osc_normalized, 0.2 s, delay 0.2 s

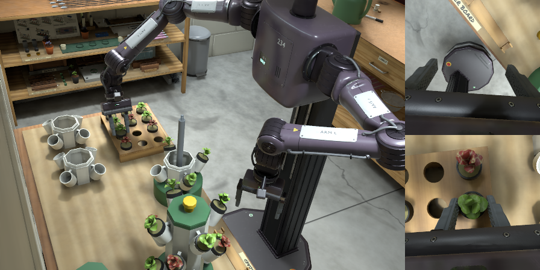R 546 -322 80, 1 47 -88, 100 -2 0, 44. L 325 304 189, 0 0 -100, 69 -72 0, 110. Base. Camera 926 983 1138, -39 -68 -62, -89 44 8

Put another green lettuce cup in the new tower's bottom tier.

[0.003, 0.070, 0.242, -0.015, 0.023, -0.058, 0.30, -0.001, -0.002, 0.001, 0.000, 0.000, 0.000, -1.00, 0.000, 0.000, 0.000]
